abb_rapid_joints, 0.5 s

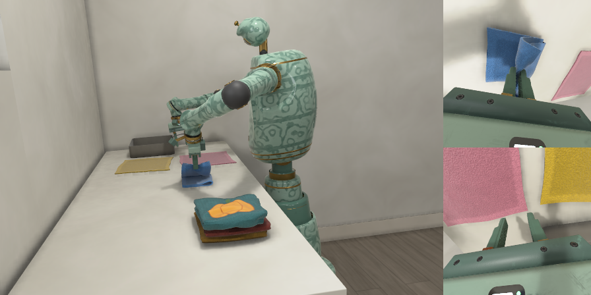R joints 70 32 -71 82 108 -117 -19, 520 -204 876, -8 -4 -100, 97 23 -8, 40. L joints 85 74 -104 123 -114 63 41, 370 273 878, 6 -32 -95, 18 -93 33, 7. Torso joints 332. Base. Camera 102 1774 1282, 10 -97 -22, -99 -9 -6
T_ROB_R: MoveAbsJ [70.1,32.4,-71.2,82.2,107.8,-116.5,-18.5], vmax, fine, tool0;
T_ROB_R: g_MoveTo 39.9;
T_ROB_L: MoveAbsJ [84.8,74.4,-104.2,123.0,-113.9,63.1,40.8], vmax, fine, tool0;
T_ROB_L: g_MoveTo 7.1;
Set_torso [332.1];
Set_base [0.0,0.0,0.0];

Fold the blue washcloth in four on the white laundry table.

T_ROB_L: MoveAbsJ [76.3,79.2,-104.1,115.1,-93.7,46.4,22.2], vmax, fine, tool0;
T_ROB_L: g_MoveTo 4.6;
Set_base [-0.1,0.2,0.0];
